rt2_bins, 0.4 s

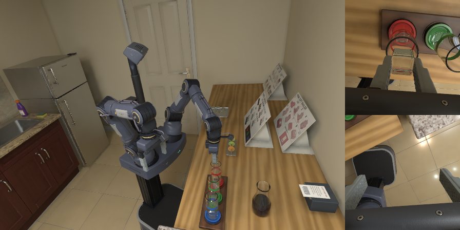R 402 -366 433, 0 0 -100, 0 -100 0, 110. L 505 -30 215, 1 0 -100, 35 -94 0, 31. Base. Camera 908 -803 991, -57 67 -48, 80 59 -13

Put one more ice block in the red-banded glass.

0 128 128 128 128 128 128 0 129 130 127 128 128 128 195 128 128 128
